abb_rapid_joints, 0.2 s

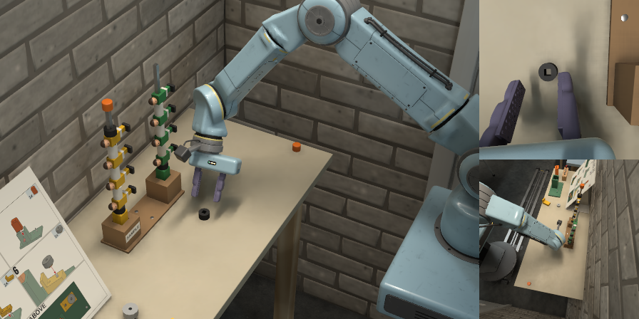R joints 7 57 13 89 17 51 44, 621 117 58, -7 53 -85, 99 16 1, 38. Torso joints 505. Camera -48 1194 1150, 37 -69 -62, -88 -47 1
MoveAbsJ [6.9,56.7,13.5,88.9,17.4,50.9,44.4], vmax, fine, tool0;
g_MoveTo 38.1;
Set_torso [505.4];

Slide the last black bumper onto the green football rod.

MoveAbsJ [6.5,58.3,13.8,89.4,18.8,48.3,44.2], vmax, fine, tool0;
g_MoveTo 35.1;
